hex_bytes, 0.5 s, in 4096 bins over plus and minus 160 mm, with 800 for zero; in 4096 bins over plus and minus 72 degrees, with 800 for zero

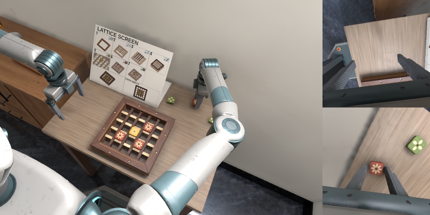R 239 913 633, 0 100 0, -7 0 -100, 53. L -350 801 515, 0 100 0, 42 0 91, 128. Base. Camera 940, 5 84 54, 100 -5 0

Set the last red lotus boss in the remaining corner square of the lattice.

8037FE80D800800800E62800800800800800800000800800800
